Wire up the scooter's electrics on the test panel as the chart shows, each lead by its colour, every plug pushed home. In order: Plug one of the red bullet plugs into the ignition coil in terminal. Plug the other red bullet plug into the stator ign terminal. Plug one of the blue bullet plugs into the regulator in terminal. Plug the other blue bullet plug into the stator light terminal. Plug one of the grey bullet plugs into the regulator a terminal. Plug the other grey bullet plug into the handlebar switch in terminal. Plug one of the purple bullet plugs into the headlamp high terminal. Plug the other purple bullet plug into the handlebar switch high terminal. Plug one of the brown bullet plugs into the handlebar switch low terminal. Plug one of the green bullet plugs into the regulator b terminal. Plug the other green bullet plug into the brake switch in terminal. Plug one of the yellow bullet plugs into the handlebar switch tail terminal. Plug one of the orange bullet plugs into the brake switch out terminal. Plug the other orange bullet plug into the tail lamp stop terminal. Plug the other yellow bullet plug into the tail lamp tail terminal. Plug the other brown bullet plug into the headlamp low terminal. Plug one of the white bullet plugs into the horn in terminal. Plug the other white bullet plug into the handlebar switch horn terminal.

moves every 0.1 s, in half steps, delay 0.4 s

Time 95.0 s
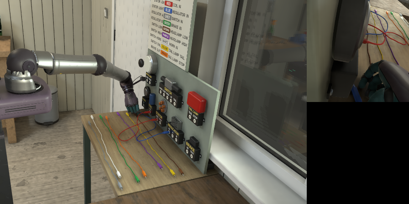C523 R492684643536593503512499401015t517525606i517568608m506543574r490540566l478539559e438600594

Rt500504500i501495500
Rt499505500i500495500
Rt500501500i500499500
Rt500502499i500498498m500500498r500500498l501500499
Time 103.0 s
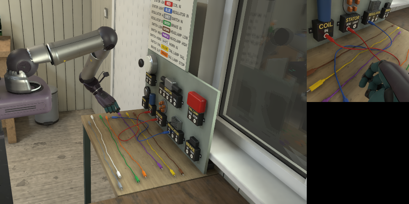C523 R458672619528592527574497432018t517524606i517570607m506543574r490540566l479539560e452563571

R503500494502452500500
R501500494504452500500
R501502494504452500500
R501502494504450500500
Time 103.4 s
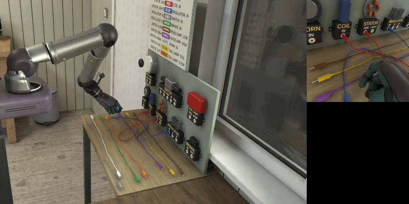C523 R458672618519592535591497458018t517524606i517570607m506543574r490540566l479539560e453558565

R503502494502450498500
R502502496502450500500
R502502496502452500500
R504500496502452500500e510496443
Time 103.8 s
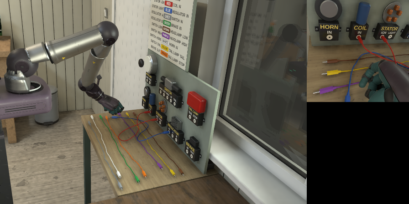C523 R459673618509591541599497485018t517524606i517570607m506543574r490540566l479539560e455555559

R504500496502452500500
R504500498504452500500
R502502498504452500500
R502502498504452500500
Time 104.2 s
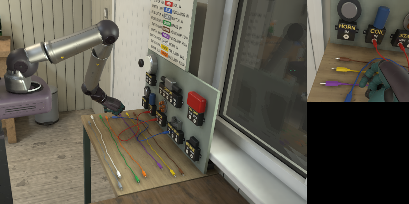C523 R459673618499591542599497510018t517524606i517570607m506543574r490540566l479539560e455553554

R502502498502450500500
R502502498502450500500
R504502498502450498500
R502502498504454500500
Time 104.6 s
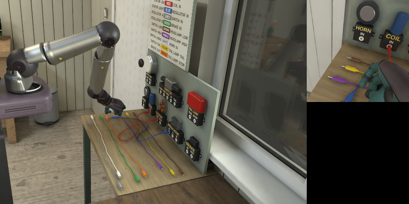C523 R459673618487590541593496536018t517524606i517570607m506543574r490540566l479539560e457553544

R502500498502468500500
R502498498502482500500
hold
hold
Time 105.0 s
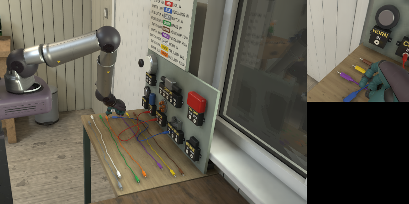C523 R459674618477590537579495561018t517524606i517570607m506543574r490540566l479539560e459556534

R498500500
hold
hold
hold
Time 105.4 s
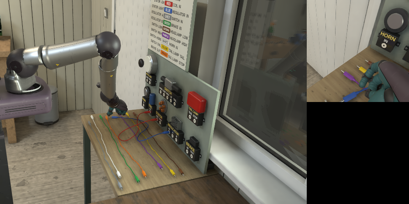C523 R459674617473590535571495570018t517524606i517570607m506543574r490540566l479539560e460560526

R498500500
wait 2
R499508510500502500500t500498500i500502500
R500516518
R501526526
R501532524
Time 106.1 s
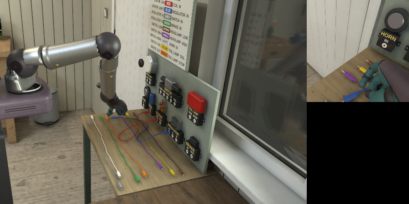C523 R459674618473590535572495570018t517524606i517570607m506543574r490540566l479539560e460560526

R500532516
R499532510
R500526504
R498522502
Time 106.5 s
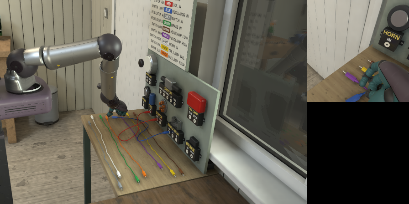C523 R459677621473590535572495569021t517522606i517572607m506543574r490540566l479539560e461562529

R500514500
R498510500
hold
hold
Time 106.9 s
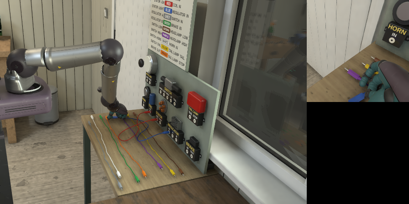C523 R459683623473590535572495569021t517522606i517572607m506543574r490540566l479539560e462567532

Rt499500501
Rt500504501i500495500
hold
Ri500495500
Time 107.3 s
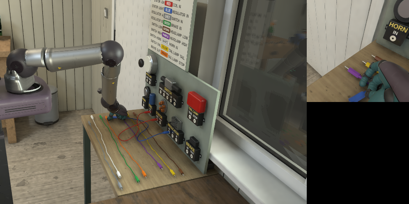C523 R459684623473590535572495569021t517522606i517572607m506543574r490540566l479539560e463569532

Rt500503500i501495500
hold
Rt499498500i501495500
Ri500495501
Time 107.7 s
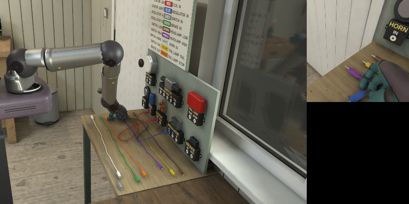C523 R459684623473590535572495569016t518524606i517568607m506543574r490540566l479539560e463569533

hold
Ri500495500
Rt499500501i501498499
Rt499503500i501496498m500500499r500500499l500500499
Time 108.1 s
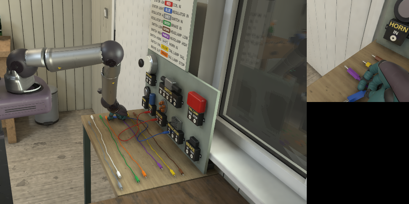C523 R459684623473590535572495569013t518525605i518562608m506543574r490540566l479539560e463569533

Rt499504500m500500497r500500497l500500497
R500498498i500497499
R500490498t499503500i500497499m500500497r500500497l501500497
R498480498i500496499m500500497r500500497l501501498
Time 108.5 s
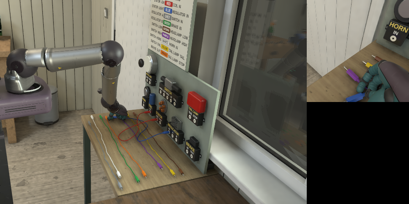C523 R459684623473590535572495569011t518525605i519559608m506543574r490540566l479539560e463569533

R496470498t500502500m500500497l501501498
R494462497i500499500m500500497r500501498l500501498
R494456497i500499500m500501499l500500499
R491460495t500501500
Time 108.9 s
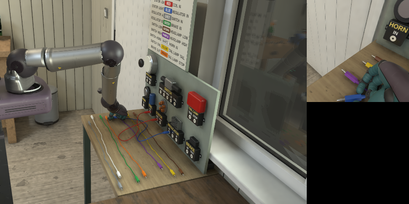C523 R459683623473590535572495569005t517529605i519555607m507543570r490540562l479540556e462568532

R494474497
Ri500499500r500501501
Rt500501500i500498500l500500501
Rm500500501
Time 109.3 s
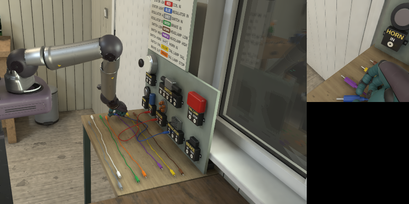C523 R459677622473590535572495569003t517530606i519554607m507544567r490541560l479540554e461562532

Rt500501500
R496498496500502500500t500502499i500498499
R486498479500512500500
R473498459498522498500
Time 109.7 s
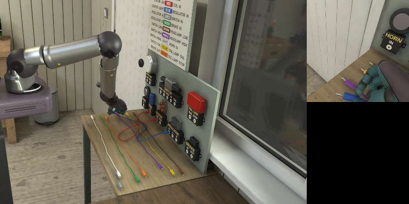C523 R458675622473590535572495569003t517531606i519553607m507544567r490541561l479540555e461560532

R459498436498536498500
R451498421498544498500i500497499
R447500413496548498500
R446504411496548498500e504512500
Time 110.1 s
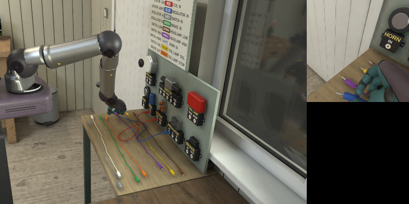C523 R457675621474590536574495567002t517532606i519553608m507544568r490542561l478540555e460560532

R451520421496540498500t500502499i501496498m500500499r500500499l500500499e512540497
R459538434498530498500t500503499i501495497m500500498r499500498e519564494
R473548459498518498500m500500497r499501497l500501498e520568498
R486544479i501496498m500500498r500500498
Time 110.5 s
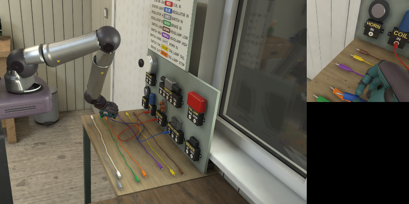C523 R450675608484590540588495547002t517532606i519553608m507544568r490542561l478540555e459556534

R495530492t500500499i500499499m500500501r501500501l501500500
Rt500498500i500501500l500499501
Rt499496501i499503500m500500502
Rt499494501i500505500l500500501
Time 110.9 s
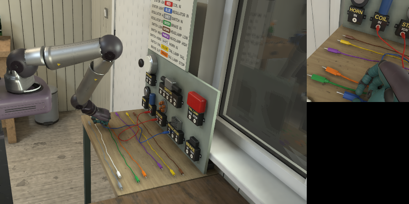C523 R444681598491591541595495532001t518532607i519553608m507544566r490542558l478541553e461564533

Rt499492501i499511500m500500502r499500502l500500502
Rr499500503l500500503
Rt499495500m500500505r499500503l500500502
R498498498t499497499m499500505r500500502l500500502
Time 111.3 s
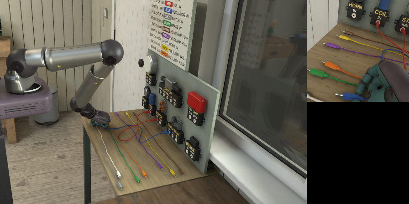C523 R444684598492591540595495531005t518530607i519556608m507544567r491542560l478540554e462568533

R498486498r500500502
R500470496t500501500
R506458479t500504499m500500501l501500501
R512456463t501505499r500499501
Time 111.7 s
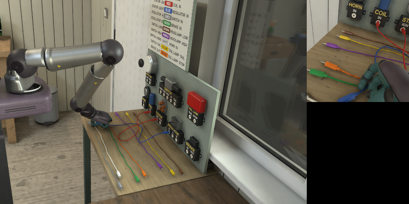C523 R444684598492591540595495531016t517524607i518566608m507544571r490542563l478540557e462568533

R510468463t501503500l501499501
Rr500499501
Rt500501501
R500500498
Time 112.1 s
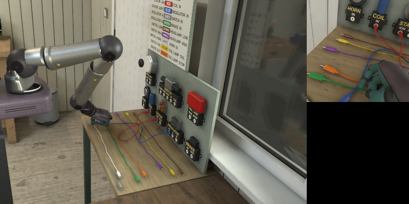C523 R445679596492591540595495531014t517525606i518566608m506544574r490542564l478540558e462564532

Rl500500501
hold
hold
R494480503
R490464505500498500500
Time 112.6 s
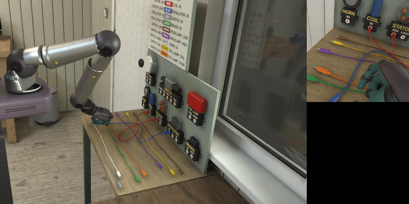C523 R446676593492591540595495531012t518528607i518566608m506544574r490540566l479539559e460559528

R489464509502486500500
R489478509502472502500
R491494509502460502500
R493502509502454502500
R493506507502454502500
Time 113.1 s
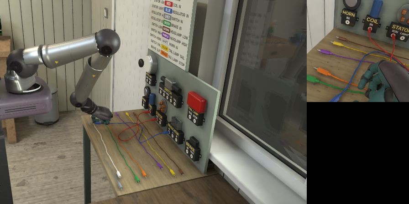C523 R446674593492591540595495531012t518528607i518566608m506544574r490540566l479539560e459557528

R493506507502454502500
R493508507502454502500
R491508507502454502500
R491510507502454502500
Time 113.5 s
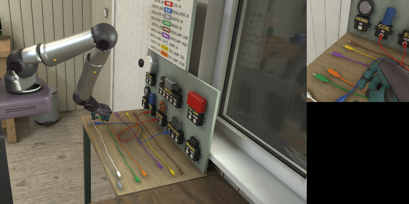C523 R444672595484591539587495548012t518528607i518566608m506544574r490540566l479539560e457552524

R493508507502456500500
R496506504502468500500
hold
hold
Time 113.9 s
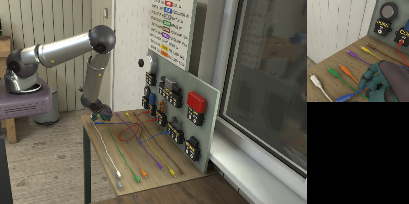C523 R442673596473590534572495570012t518528607i518566608m506544574r490540566l479539560e456554517

hold
hold
R497506510
R496516521
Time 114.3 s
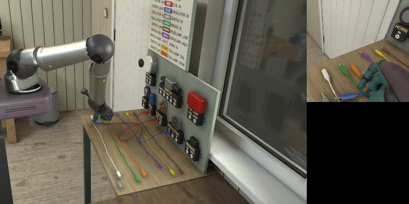C523 R441674597466590529556495583012t518528607i518566608m506544574r490540566l479539560e456560507

R495526529
R495532527
R496532519
R497530512
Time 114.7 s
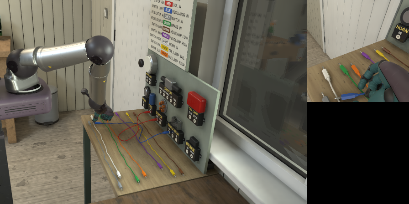C523 R441675597466590529556494583012t518528607i518566608m506544574r490540566l479539560e456560507

R498526504
R498522502
R498516500
R498510500500498500500
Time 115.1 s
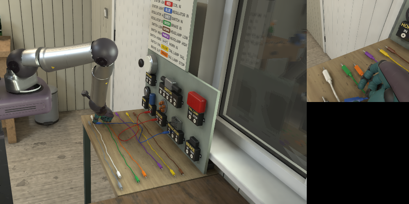C523 R441679602466590529556495583012t518528607i518566608m506544574r490540566l479539560e459564514

hold
hold
hold
Rt499505500i500494499
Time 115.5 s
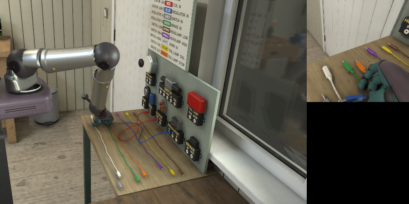C523 R440683602466590529556494583012t518528607i518566608m506544574r490540566l479539560e460568516

hold
Rt500504500
Rt500503500i501495500
hold
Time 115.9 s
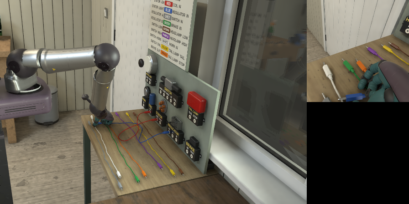C523 R440684602466590528555495583012t518528606i518566608m506544574r490540566l479539560e461568515

Rt499503500i500495500
Ri499500500
Rt499502499i500497499l500500499
Rt500504497i501495497m500500497r500500497l500500497
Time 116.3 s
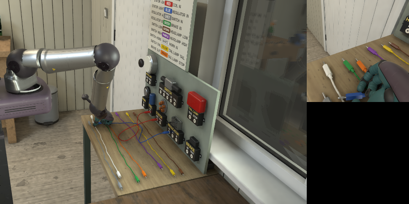C523 R440684602466590528555495583005t518531607i518560608m506544574r490540566l479539560e460568515

Ri501494497l501500497
Rt500504498m500500497r500500497
R498492498m500500497r500500497l501501498
R498484498t500503499i501496499m500500497l501500498
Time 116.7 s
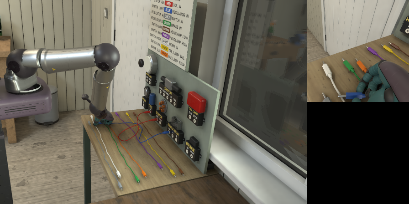C523 R440684602466590528555495583003t518533607i518558608m506544574r490540566l478539560e461568515

R498474498t500502500i501498500m500500497r500500497l500500498
R496466498i500498499m500500497r500501498l500501498
R494460499m500500499l500501499
R492458497r500501500
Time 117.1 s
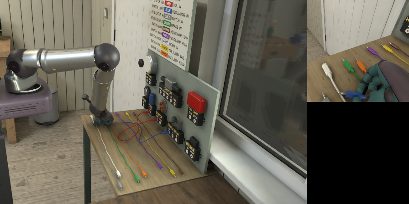C523 R440684602466590528555495583001t518534606i519556607m506544570r490540562l479540556e461568515

R492468497
hold
hold
hold
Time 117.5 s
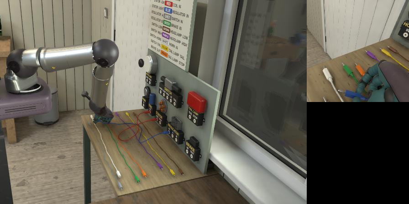C523 R440679602466590528555495583001t518534607i519556608m506544567r490541559l479541554e459564515

hold
R504486481500516500500t500504498i501496498
R510472463498530502500i501495498m500501498r500501498l500500499
R516462446498544502500t500505498l500501498
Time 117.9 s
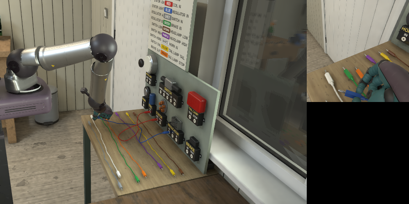C523 R439675602466590528555495583001t518534607i519556608m506544567r490541560l479541554e458560514

R520462440498548502500i501495498m500500497r500501498
R520466438498548502500m500500498r499501498l500501498
R521470435498548502500t500506497i501493497
R521476435498548502500t500507496i501492496m500501499
R523478433498548502500t500506497i501494496e475470476
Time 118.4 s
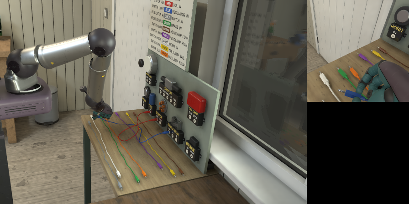C523 R441672598469589532566496575001t518534606i519555608m506545565r490542558l478541553e456554514

R523482433498548502500t500507496i501493495e477476476
R523486431498548502500t500505498i501495497e479480476
R523488433498548502500e482482482
R525490435498548502500e484484486
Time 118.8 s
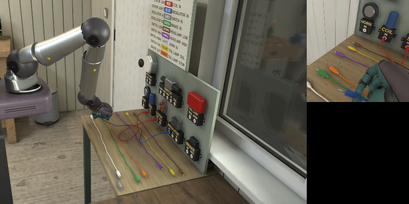C523 R445667587478589539584497554000t518535606i519555609m506545563r490543556l478542551e451546512

R527492437496548504500e485484490
R536492440496548502500
R543494449498548502500
R552498460498550502500
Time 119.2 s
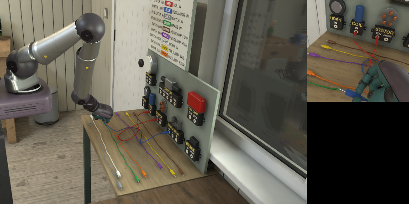C523 R450664577488589543596499529001t518535606i519555608m506545563r489543556l478542551e448542508

R560502478498550502500i501494496
R564504493496548502500
R565506509496548502500i502493496
R562508520498548502500i501494496r500501499
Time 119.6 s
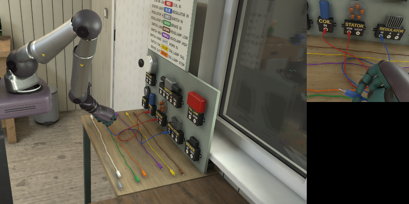C523 R456663567498590544600501502001t518535606i519555608m506545563r489543556l478542551e445539506

R561510528498548502500i501493496
R560510532498548502500t500507497i501492495
R560510534496550502500t500506498i502493496
R558510536498550502500t499504498i501494496e518518571
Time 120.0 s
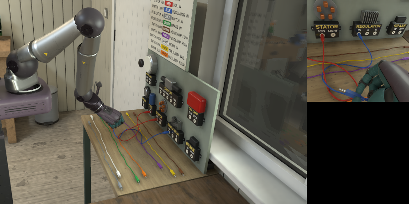C523 R467664564509590542597502474001t518535606i519555608m506545563r489543556l478542551e447538513

R558512536498550502500t499506497e519524564
R558512536498548502500t500505498e518528556
R558510538498548504500e518532556
R558510538498548504500e518536552
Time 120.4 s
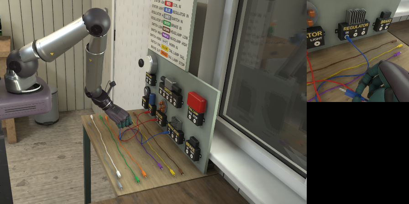C523 R478665569519591537586503449001t518535606i519555608m506545563r490543556l478542551e451540525

R558512536498548504500e517540550
R558514534498548502500e519550546
R560516532496548502500
R559518528498546502500
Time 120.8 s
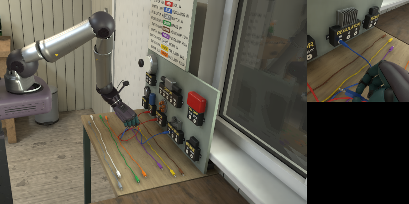C523 R488668575527592530568504427001t518535606i519555608m506545563r490543556l478542551e454544535

R551516525498534502500
R542512518t499505498
R525506509500508500500t500506497i502493495
Rt499504498i501494496
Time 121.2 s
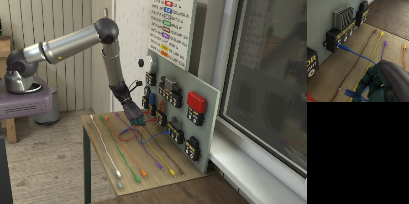C523 R498670581532592521545504411001t518535607i519555608m506545563r490543556l478542551e457551543

hold
R500498500
hold
hold
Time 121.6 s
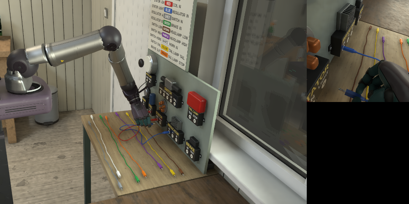C523 R506672584534593515531504405001t518535607i519555608m506545563r490543556l478542551e459558548

R508496501498496498500
R519496504496492498500
R525494505496490498500
R525496507
R519496506
